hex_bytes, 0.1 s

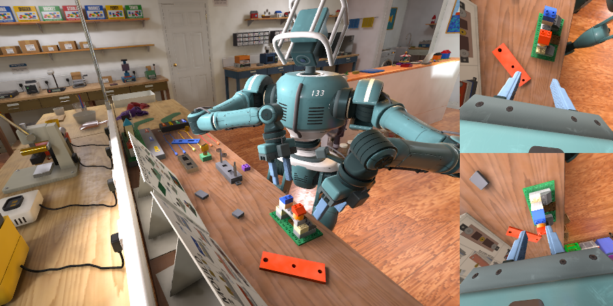R 142 418 632, 14 94 -31, 91 0 42, 38. L 226 408 463, -16 94 29, 91 3 41, 60. Base. Camera 583, -3 45 89, 100 6 0

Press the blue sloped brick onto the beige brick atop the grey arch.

82B7AF718800800800736800800800800800800735800800800
